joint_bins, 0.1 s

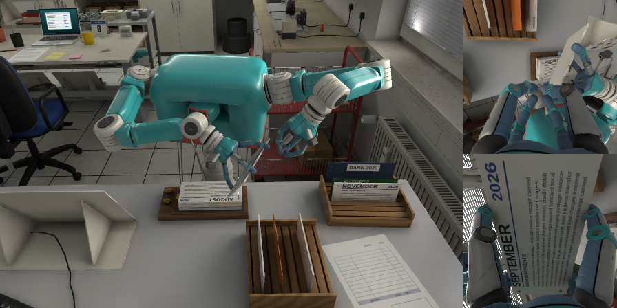R joints 86 15 -61 94 -113 48 67, 413 213 949, 14 82 -56, -82 -22 -53, 126, tips 0 -82 117, 81 0 117, 0 82 117, -82 0 117. L joints 97 97 -73 111 -46 78 3, 401 305 1021, 3 -50 -87, 84 -46 30, 13, tips 0 13 123, 13 0 122, 0 -14 123, -14 0 123. Torso joints 321. Base. Camera 1230 325 1583, -80 -17 -57, -19 98 -2

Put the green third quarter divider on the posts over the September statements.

134 129 129 133 129 148 153 255 128 128 128 128 128 128 128 128 128 128 128 128 126 142 128 132 126 131 145 30 128 128 128 128 128 128 128 128 128 128 128 128 128 128 128 128
